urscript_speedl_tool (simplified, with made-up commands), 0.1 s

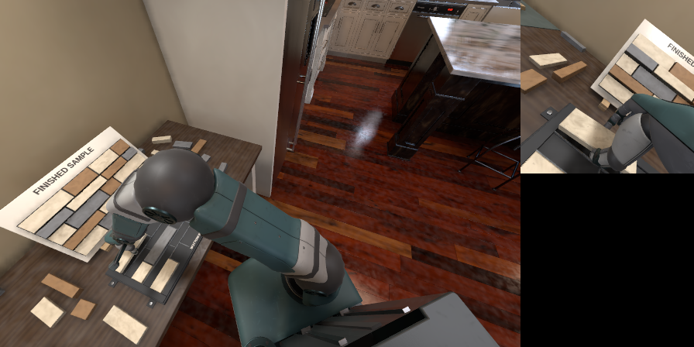R -457 696 198, -4 99 -11, -93 0 36, 23, tips 15 20 124, 14 72 125, 7 45 63. Base. Camera 1573, 0 80 60, 100 0 0

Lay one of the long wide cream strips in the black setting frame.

speedl(in_tool([0.000, 0.000, 0.000, 0.00, 0.00, 0.00]), a=5)
rq_move(236)
set_thumb([0.000, 0.000, 0.000])
set_index([0.000, 0.000, 0.000])
set_middle([0.000, 0.000, 0.000])
set_base([0.000, 0.000, 0.00])
